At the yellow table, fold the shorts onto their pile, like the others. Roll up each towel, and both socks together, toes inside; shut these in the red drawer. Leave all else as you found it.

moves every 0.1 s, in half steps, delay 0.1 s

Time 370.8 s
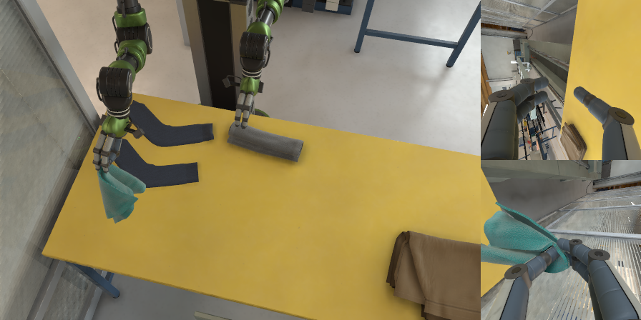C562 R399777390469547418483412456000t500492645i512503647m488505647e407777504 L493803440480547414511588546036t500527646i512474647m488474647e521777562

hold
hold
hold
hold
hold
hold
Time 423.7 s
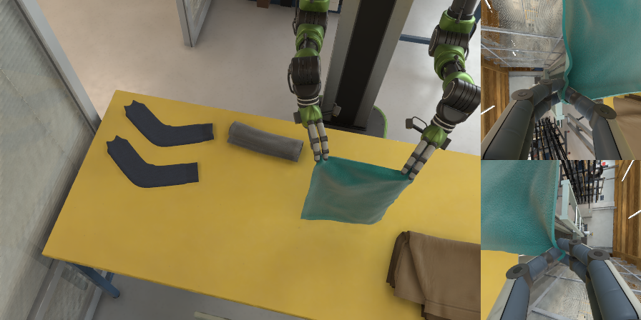C562 R547781398520531407506405470000t500493645i512502647m488501647e549782523 L604781385441530425518595524000t500508646i512497647m488497647e654782499

hold
hold
hold
hold
hold
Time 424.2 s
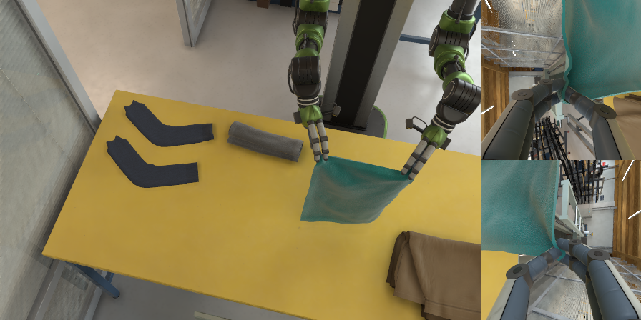C562 R547781398520531407506405470000t500493645i512502647m488501647e549782523 L604781385441530425518595524000t500508646i512497647m488497647e654782499

hold
hold
hold
hold
hold
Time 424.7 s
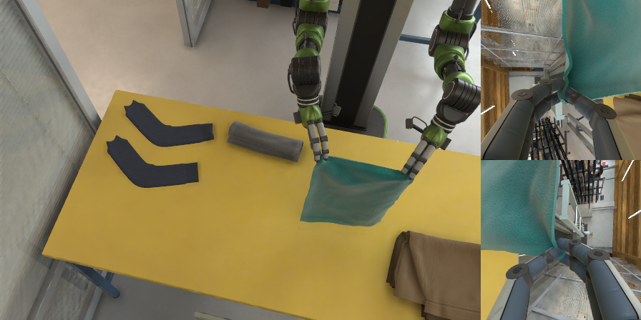C562 R547781398520531407506405470000t500493645i512502647m488501647e549782523 L604781385441530425518595524000t500508646i512497647m488497647e654782499

hold
hold
hold
hold
hold
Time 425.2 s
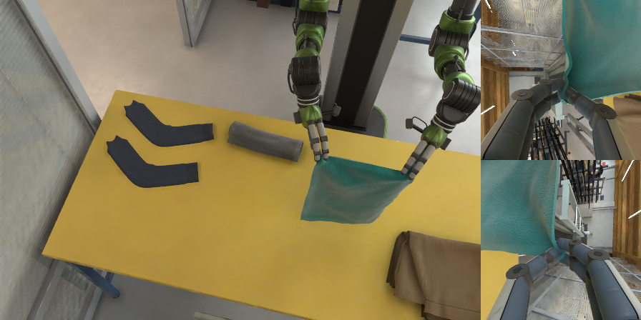C562 R547781398520531407506405470000t500493645i512502647m488501647e549782523 L604781385441530425518595524000t500508646i512497647m488497647e654782499

hold
hold
hold
hold
hold
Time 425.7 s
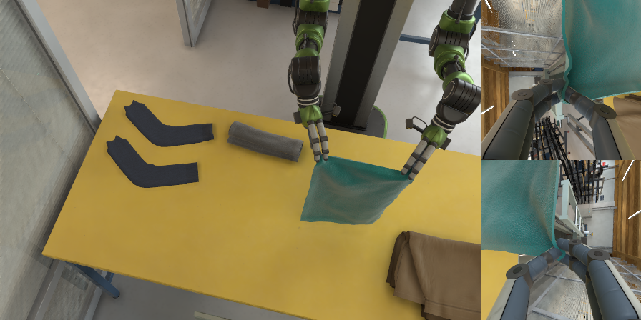C562 R547781398520531407506405470000t500493645i512502647m488501647e549782523 L604781385441530425518595524000t500508646i512497647m488497647e654782499

hold
hold
hold
hold
hold
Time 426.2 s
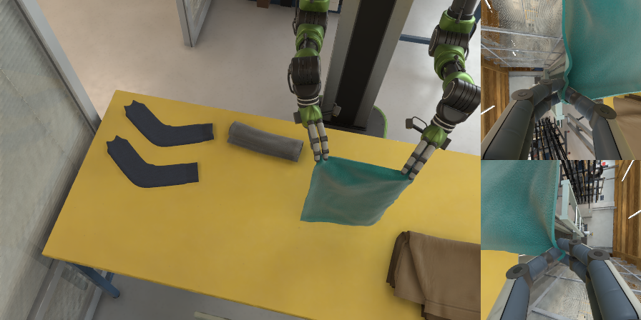C562 R547781398520531407506405470000t500493645i512502647m488501647e549782523 L604781385441530425518595524000t500508646i512497647m488497647e654782499

hold
hold
hold
hold
hold
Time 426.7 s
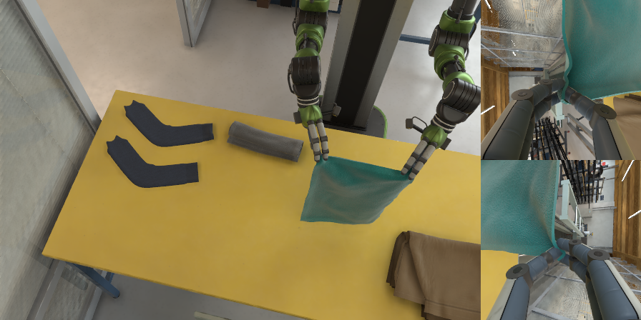C562 R547781398520531407506405470000t500493645i512502647m488501647e549782523 L604781385441530425518595524000t500508646i512497647m488497647e654782499

hold
hold
hold
hold
hold
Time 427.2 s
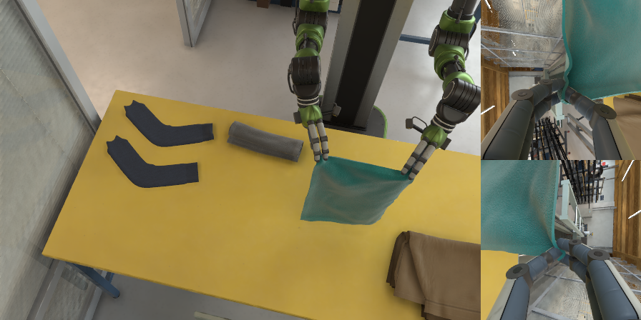C562 R547781398520531407506405470000t500493645i512502647m488501647e549782523 L604781385441530425518595524000t500508646i512497647m488497647e654782499

hold
hold
hold
hold
R496498482499502503500 L496498482
R490498457498504501500 L490498457499502498500
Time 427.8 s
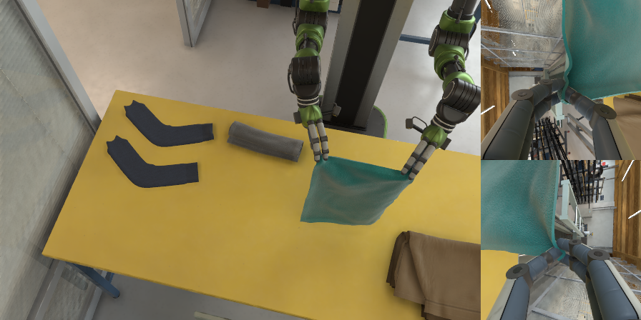C562 R546781398520531407506405470000t500493645i512502647m488501647e549782523 L604781385441530425518595524000t500508646i512497647m488497647e654782499

R482498426498508501500 L483498424499504498500
R477500403500510500500 L479500402499506498500
R476500397500510500500 L477500396500508500500
R477500403500512500500 L479500402500508500500
R481500425500510500500 L483500421
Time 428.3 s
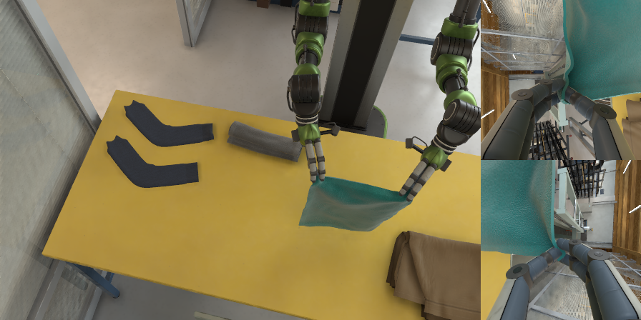C562 R543781381515530406505405470000t500493645i512502647m488501647e548776511 L600781368438531428520595523000t500508646i512497647m488497647e651776486

R485498443501510502500 L488498439499506498500
R491498463501508502500 L492500460
R495500477 L497502476499504498500
R499510498500504500500 L502510499502502499500
R504518521 L506518520
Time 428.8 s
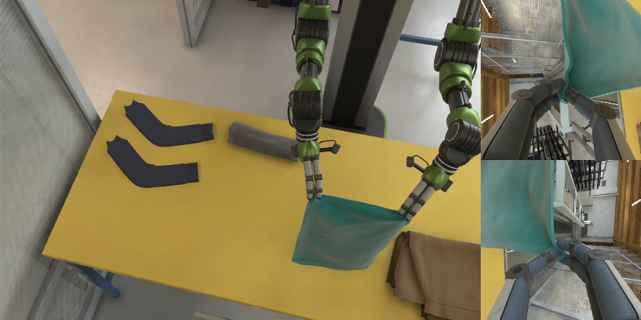C562 R540782370509531405503405469000t500494645i512502647m488501647e547770501 L598782356436531430521595522000t500508646i512497647m488497647e649769474

R512534554503502501500 L512532554503500498500
R519544580 L518544581
R524552598503500501500 L522550599
R527552606503500501500 L527552606501500497500
R526552609506500501500 L526552609502500496500
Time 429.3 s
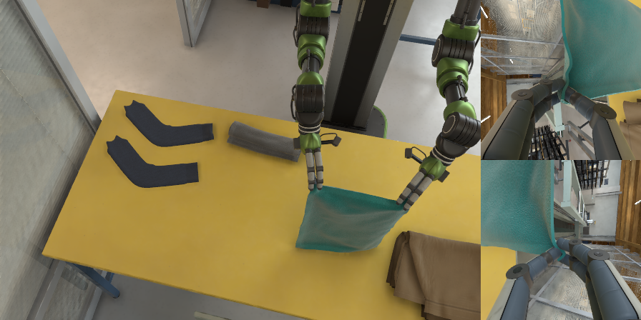C562 R543790383508532406503405468000t500494645i512502647m488501647e549777511 L601790369436533431522595524000t500508646i512497647m488497647e651775484

R527554611 L527554611504500495500
R527558611506500501500 L527558611505500497500
R529560610506500501500 L527560611505500497500
R529560610506500501500 L527560611505500497500
R527562611504500500500 L527562611504500495500
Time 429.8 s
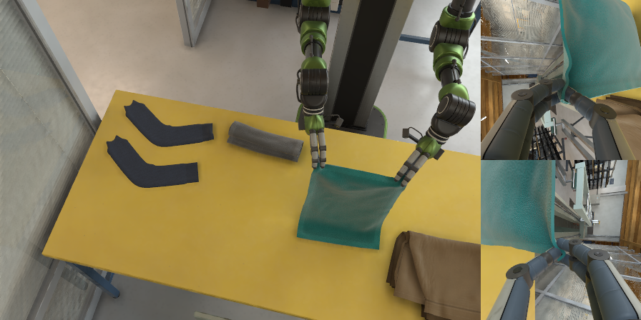C562 R548802406508536407504407464000t500494645i512502647m488501647e552784533 L607802392437536431525593527000t500508646i512497647m488497647e656784506

R525564604504500500500 L527564606
R524566598504500500500 L524566598502502496500
R523568589504500500500 L523568589503502498500
R520570584504500500500 L521568582503500498500
R518570578504500500500 L520570577503500498500
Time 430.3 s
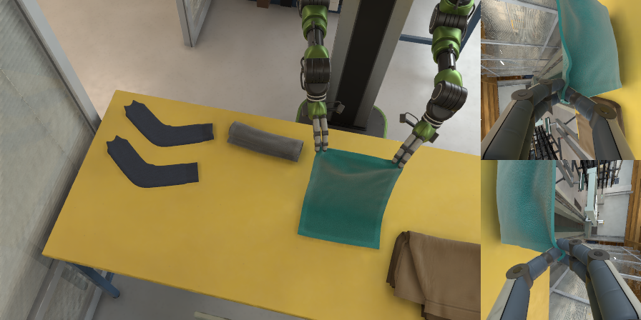C562 R553816426508539408504408461000t500494645i512502647m488501647e554787555 L611816413438540433527592529000t500508646i512497647m488497647e661787527

R518570574 L518570574503500498500
R519570571503500501500 L517570572503500498500
R518570569504500502500 L518570569502500496500
R515570566 L516568568
R514570564504500500500 L515568566
